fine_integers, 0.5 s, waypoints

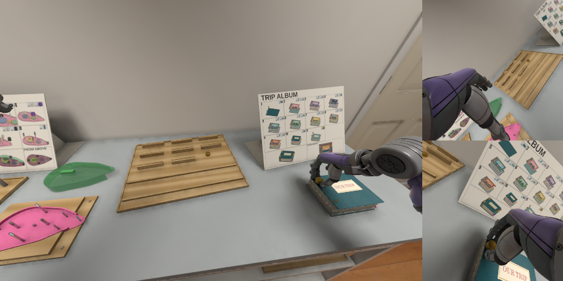R 557 -290 60, -1 -2 -100, 98 21 -1, 20, tips 15 30 124, 24 65 125, 7 65 125, -10 42 57. L 290 380 362, 0 0 -100, -100 0 0, 96, tips 15 12 123, 21 -106 124, 4 -106 125, -13 -107 122. Base. Head 9 36. Camera 188 14 454, 79 13 -59, 16 -99 0
55748,-29017,6035,19754,24360,-253,2024,1451,2973,12383,2431,6455,12517,659,6539,12519,-958,4189,5662,28986,37964,36187,-22184,22192,18,9600,1501,1198,12309,2112,-10565,12424,397,-10619,12530,-1256,-10691,12154,0,0,0,1646,6353

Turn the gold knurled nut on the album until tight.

55910,-29195,6119,4745,31031,-114,2416,1451,2771,12383,2330,6654,12513,660,6627,12516,-953,4021,6424,29005,37972,36183,-22183,22189,26,9600,1501,1198,12309,2112,-10564,12424,397,-10618,12530,-1257,-10691,12154,14,-6,2,1627,6353
